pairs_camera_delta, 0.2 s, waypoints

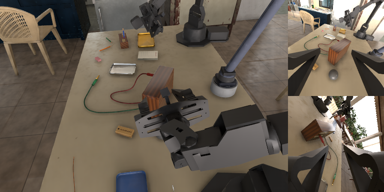R 26 -263 797, -12 84 -53, -52 -51 -69, 32. L 41 4 471, -17 -39 91, 96 -28 5, 66. Camera 545, -5 -73 -68

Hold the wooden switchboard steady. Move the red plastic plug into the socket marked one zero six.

R: position x=-1 y=+11 z=-4 rotation rx=+4.7 ry=-18.0 rz=+7.1 | L: position x=+1 y=-14 z=+21 rotation rx=-5.0 ry=+7.8 rz=+2.2
